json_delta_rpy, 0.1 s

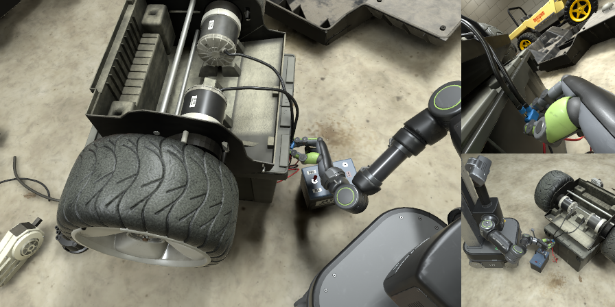R 495 -84 233, 87 43 -23, 43 -90 -5, 14, tips 16 29 113, 26 60 112, 6 58 114, -12 48 55, -26 46 51. Camera 172 295 1119, 42 -23 -88, -63 -77 -10

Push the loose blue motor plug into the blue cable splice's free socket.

{"arm": {"grip": 0.00, "thumb": {"thumb_x": -1.5, "thumb_y": -0.8, "thumb_z": -0.1}}}
